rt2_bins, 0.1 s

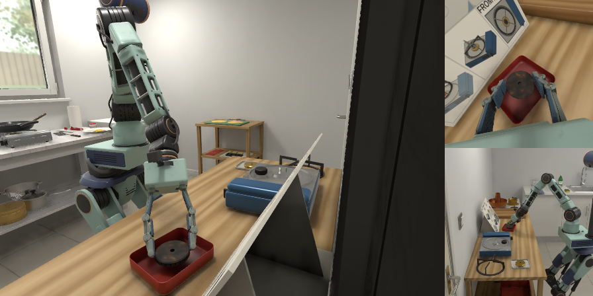R 494 -420 45, 40 -56 -73, -81 -58 0, 68. Base. Camera 753 -789 354, -35 91 -24, 93 36 -2

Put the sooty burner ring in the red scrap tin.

0 128 128 125 128 128 128 145 128 128 128
